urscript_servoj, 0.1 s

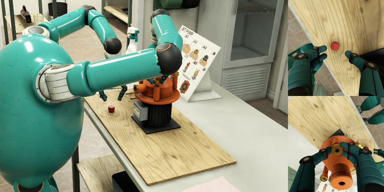R joints 108 57 -69 104 109 -98 -70, 421 -114 242, -1 -1 -100, -80 60 0, 18, tips 0 -17 144, 12 18 146, -12 18 146. L joints 100 59 -84 131 -87 78 67, 324 115 84, 0 1 -100, 90 -43 -1, 46, tips 0 32 145, 12 -31 147, -12 -31 147. Torso joints 474. Base. Camera -228 -1359 813, 39 82 -42, 91 -42 4
servoj([1.8925, 0.9938, -1.2061, 1.8114, 1.9029, -1.7115, -1.2247]) # right
rq_move(219) # right
set_thumb([0.000, -0.017, 0.144]) # right
set_index([0.012, 0.018, 0.146]) # right
set_middle([-0.012, 0.018, 0.146]) # right
servoj([1.7439, 1.0223, -1.4699, 2.2833, -1.5191, 1.3619, 1.1769]) # left
rq_move(162) # left
set_thumb([0.000, 0.032, 0.145]) # left
set_index([0.012, -0.031, 0.147]) # left
set_middle([-0.012, -0.031, 0.147]) # left
set_torso([0.474])
set_base([0.000, 0.000, 0.0000])

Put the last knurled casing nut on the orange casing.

servoj([1.8837, 0.9949, -1.2082, 1.8191, 1.8957, -1.7047, -1.2219]) # right
rq_move(249) # right
set_thumb([0.000, 0.012, 0.129]) # right
set_index([0.012, -0.006, 0.136]) # right
set_middle([-0.012, -0.007, 0.135]) # right
servoj([1.7444, 1.0215, -1.4698, 2.2838, -1.5191, 1.3624, 1.1783]) # left
rq_move(161) # left
set_index([0.012, -0.032, 0.147]) # left
